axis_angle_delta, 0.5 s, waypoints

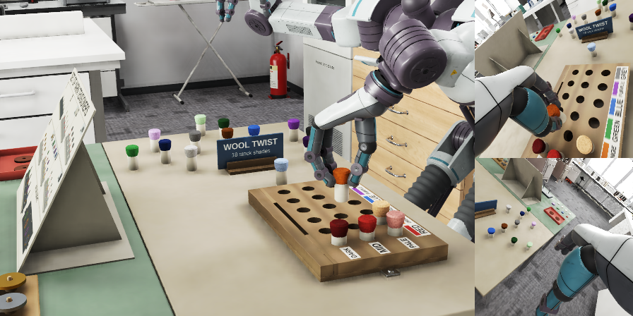R 470 -364 1157, 0 0 -100, 100 0 0, 119, tips 21 -14 152, 30 130 154, 6 130 155. L 841 462 966, 0 -1 -100, -48 88 -1, 16, tips 21 -39 153, 34 -77 155, 9 -76 155. Base. Camera 1621 1328 1366, -52 -80 -30, -83 55 -4

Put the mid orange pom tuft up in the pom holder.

right position: 0.0 0.0 0.0; rotation: -0.58 0.81 -0.01 0.1; thumb: 0.0 0.0 0.0; index: 0.0 0.0 0.0; middle: 0.0 0.0 0.0
left position: -0.1 2.7 -2.5; rotation: 0.94 0.32 0.12 0.4; gripper: 0.2; thumb: 0.1 -1.0 -0.3; index: -0.1 0.6 -0.2; middle: 0.0 0.5 -0.2
base: 0.0 0.0 0.0
